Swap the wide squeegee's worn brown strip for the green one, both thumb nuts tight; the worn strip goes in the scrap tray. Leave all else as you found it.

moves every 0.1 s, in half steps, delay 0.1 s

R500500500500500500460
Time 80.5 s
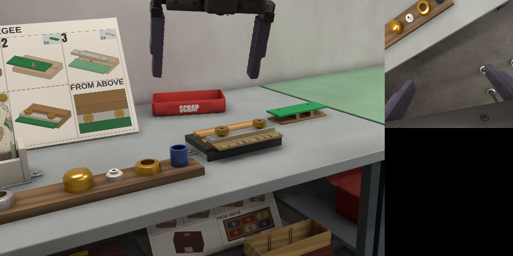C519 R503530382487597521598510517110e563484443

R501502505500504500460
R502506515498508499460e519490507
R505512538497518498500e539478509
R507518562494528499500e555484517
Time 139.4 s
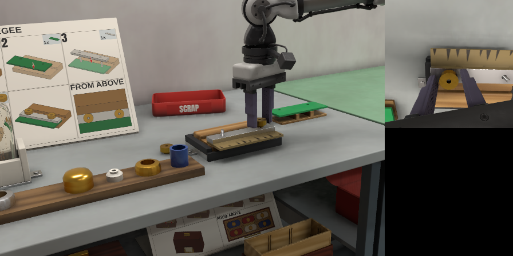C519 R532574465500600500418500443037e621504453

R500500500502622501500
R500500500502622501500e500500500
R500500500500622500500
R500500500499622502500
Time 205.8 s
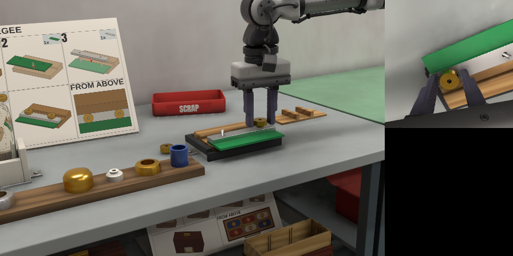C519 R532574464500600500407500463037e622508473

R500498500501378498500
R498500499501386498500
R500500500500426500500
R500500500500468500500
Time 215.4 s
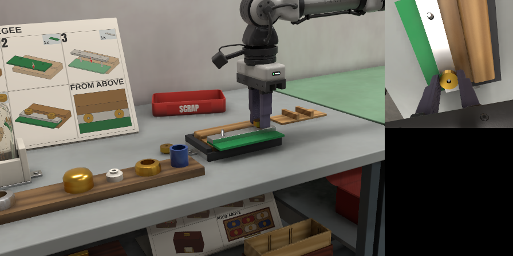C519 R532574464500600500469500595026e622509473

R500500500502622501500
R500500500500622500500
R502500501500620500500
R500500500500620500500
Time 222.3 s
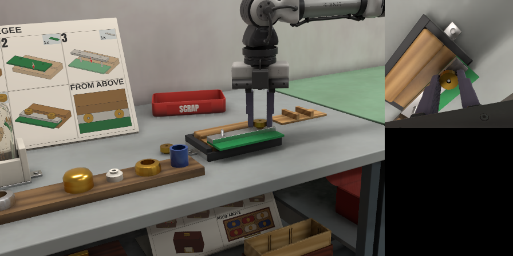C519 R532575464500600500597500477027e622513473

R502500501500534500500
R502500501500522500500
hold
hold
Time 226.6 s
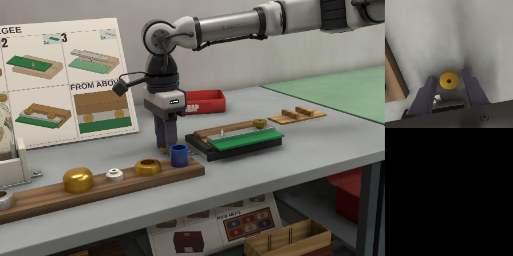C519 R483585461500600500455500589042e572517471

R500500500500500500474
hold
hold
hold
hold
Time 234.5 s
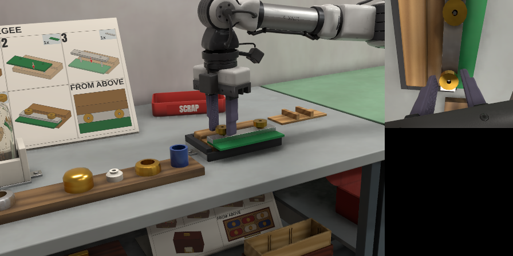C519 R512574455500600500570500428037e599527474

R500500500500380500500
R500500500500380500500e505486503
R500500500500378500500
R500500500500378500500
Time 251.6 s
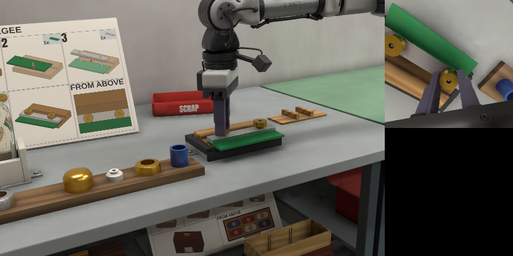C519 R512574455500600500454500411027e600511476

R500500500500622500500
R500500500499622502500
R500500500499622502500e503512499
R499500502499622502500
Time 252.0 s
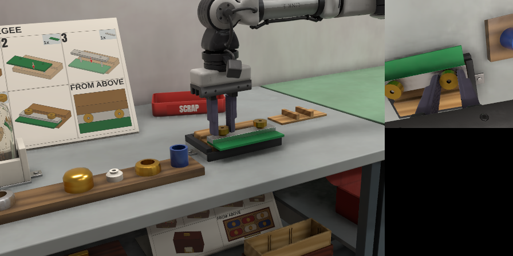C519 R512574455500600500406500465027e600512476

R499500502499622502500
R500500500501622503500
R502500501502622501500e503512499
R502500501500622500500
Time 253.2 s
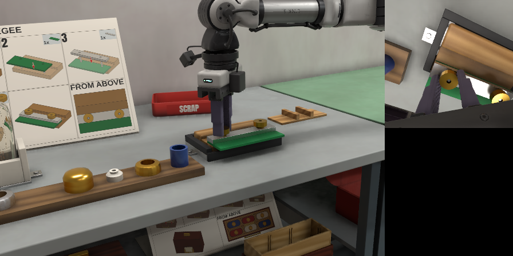C519 R512574455500600500555500583027e600519475

R500500500500622500500
R500500500500622500500e499518497
R500500500500622500500
R500500500500622500500
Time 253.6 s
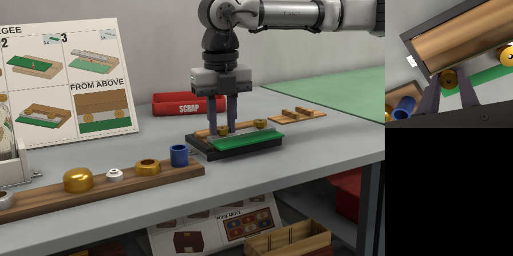C519 R512574455500600500599500515027e600522475

R500500500500622500500
R500500500500614500510
R500500500500576500500e499516497
hold
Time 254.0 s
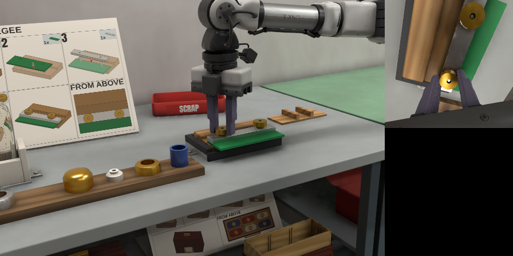C519 R512574455500600500578500437027e600525474

hold
hold
hold
R500500500500454500500
R500500500500408500500
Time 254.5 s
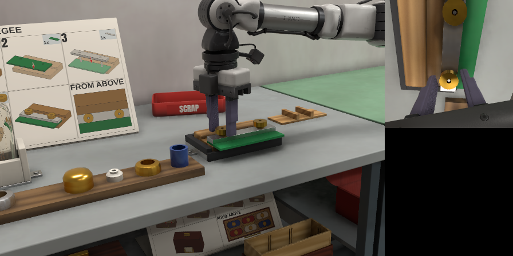C519 R512574455500600500569500428037e599526474

R500500500500382500500
R500500500500380500500
R500500500500380500500e499488502
R500500500500378500500
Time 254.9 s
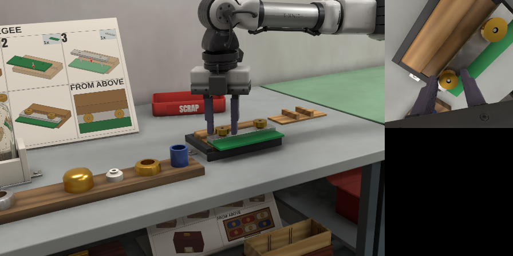C519 R512574455500600500600500499037e600522475

R500500500500378500500
R500500500502378501500
R500500500500380500500
R500500500500380500500
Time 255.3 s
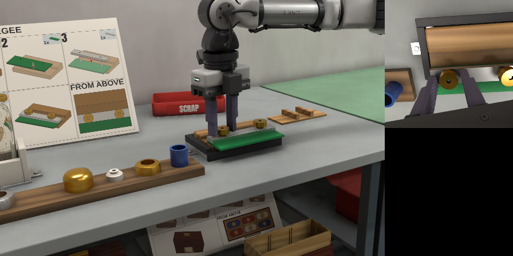C519 R512574455500600500568500574037e600519475

R500500500500380500500e502492501
R500500500500380500500
R500500500500380500500
R500500500500380500500
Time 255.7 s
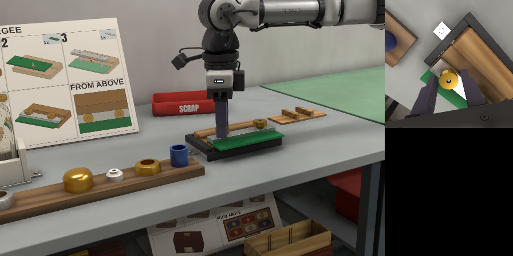C519 R512574455500600500492500600037e600516475

R500500500500378500500
R500500500500378500500e500496500
R500500500500378500500
R500500500500380500500
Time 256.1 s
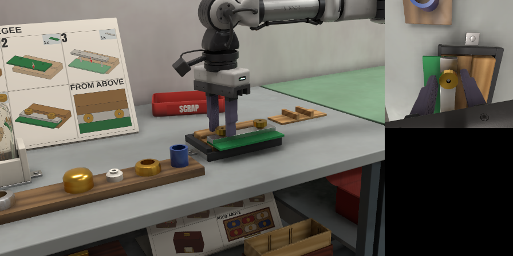C519 R512574455500600500421500561037e600515475

R500498500503380499500
R500500500501380498500
R500500500500378500500e500496500
R500500500500386500500
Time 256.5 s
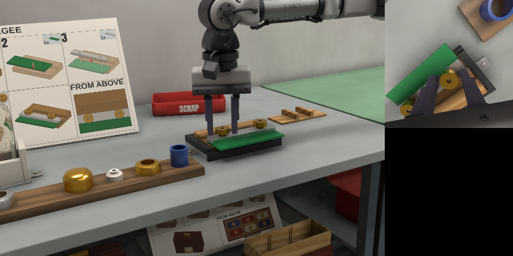C519 R512574455500600500400500493037e600512476

R500500500500426500500
hold
R500500500500494500500
R500500500500500500479
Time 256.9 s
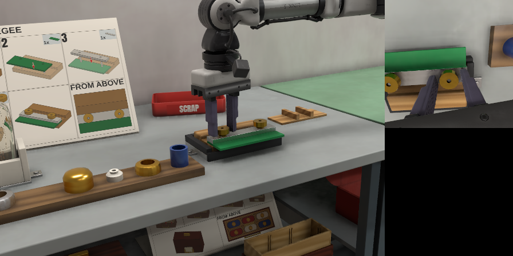C519 R512574455500600500418500443037e600512476

hold
hold
hold
R500500500500506500500
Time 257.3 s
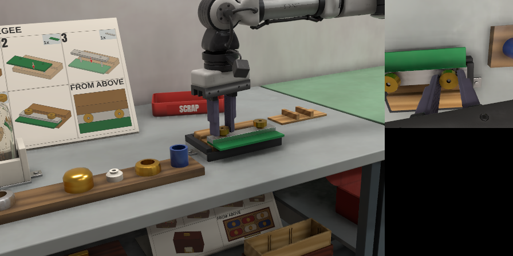C519 R512574455500600500418500443027e600512476

R500500500500542500500
R500500500500584500500
R500500500500610500500e500508500
R500500500500614500500
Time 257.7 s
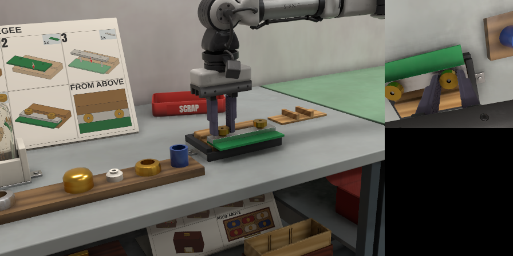C519 R512574455500600500403500476026e600513476

R500500500499614502500
R500500500499614502500e503510499
R500500500499614502500
R500500500500614500500
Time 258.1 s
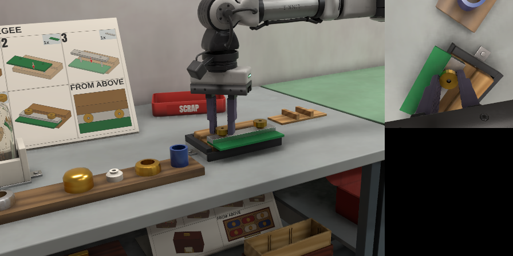C519 R512574455500600500410500543026e600514476

R500500500500614500500e503514499
R500500500502614501500
R500500500502614501500
R500500500502614501500
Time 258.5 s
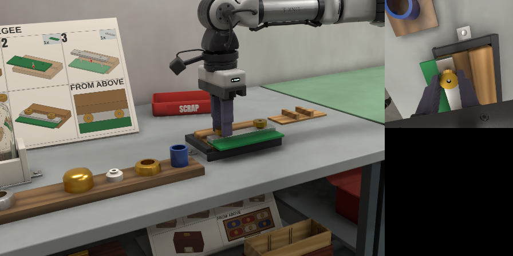C519 R512574455500600500467500594026e600516475

R500500500499614502500
R500500500499614502500e501514498
R500500500500614500500
R500500500500612500500e501518498
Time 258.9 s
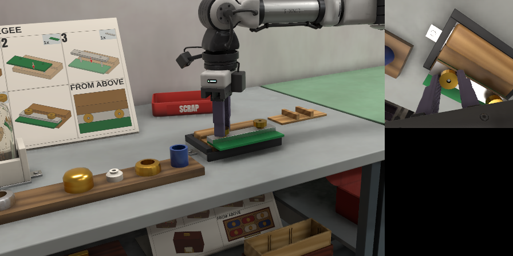C519 R512574455500600500552500586026e600519475

R500500500500612500500
R500500500500612500500
R500500500500600500500
R500500500500584500500
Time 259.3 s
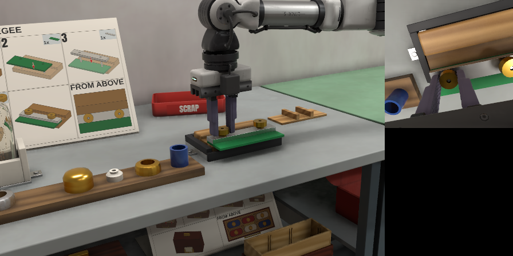C519 R512575455500600500594500535026e600521475

R500500500500566500500e501514498
R500500500500554500500
R502500501500542500500
R502500501500534500500
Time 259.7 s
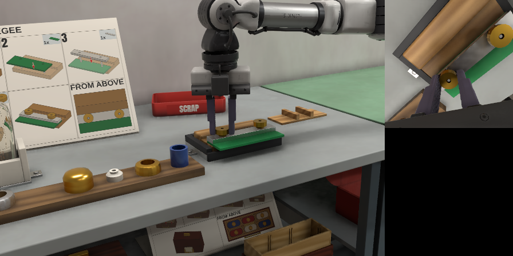C519 R512575455500600500599500487026e599523475

R502500501500522500500
hold
hold
R502500501500502500516
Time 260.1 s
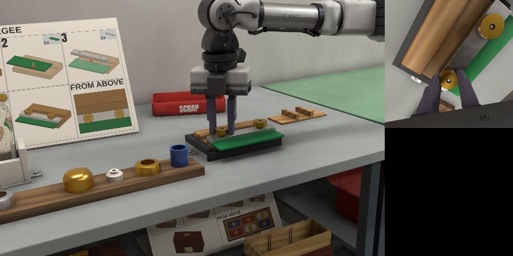C519 R512575455500600500596500471026e600524474

hold
hold
hold
hold
hold
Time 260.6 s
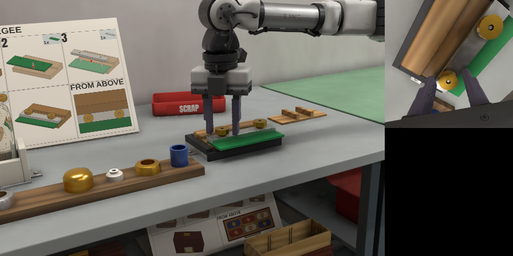C519 R512575455500600500596500471042e600524474

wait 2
R498488499
R498472499502500501538
R497442501507500509500
R496420502515500518500
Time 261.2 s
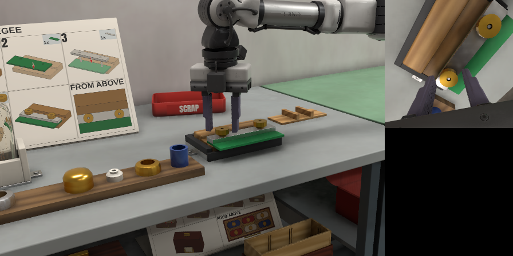C519 R512572455500600500596501471042e599522475

R490410508531500542500
R486414512548500561500e574486497
R485420514552498568500e580506492
R487428511549498562500
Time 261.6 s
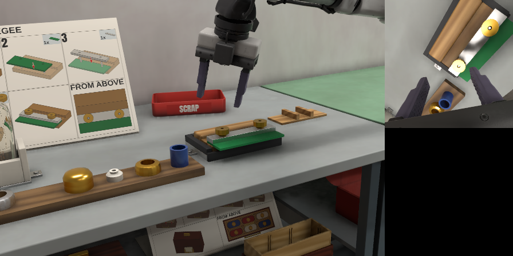C519 R510556456475595520592530474072e608517475

R490446508535500547500
R493464503524500530500
R496484502
R499496502504500505500
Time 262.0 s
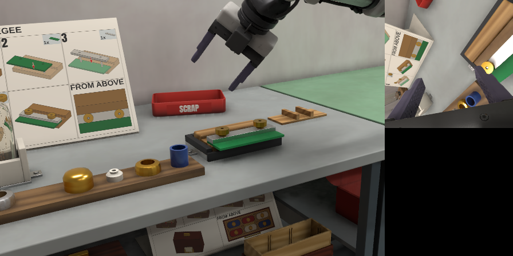C519 R508544458445571543575565488080e619519473

R499500502
hold
hold
hold
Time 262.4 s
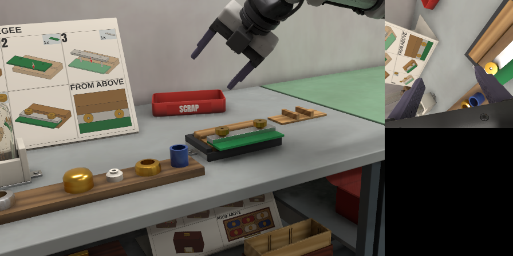C519 R508543458444571543574566488080e619520473

hold
hold
hold
hold
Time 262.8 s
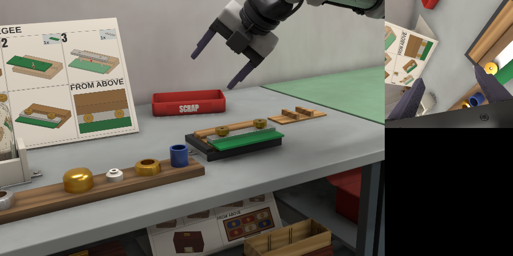C519 R508544458444571543574566488080e619520473

hold
hold
hold
hold
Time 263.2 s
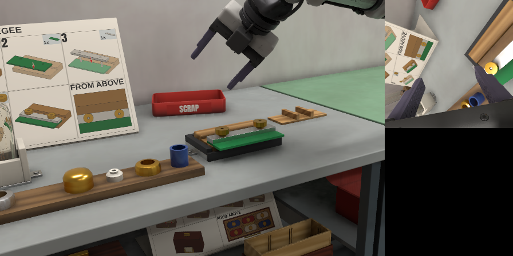C519 R508544458444571543574566488080e619520473

done
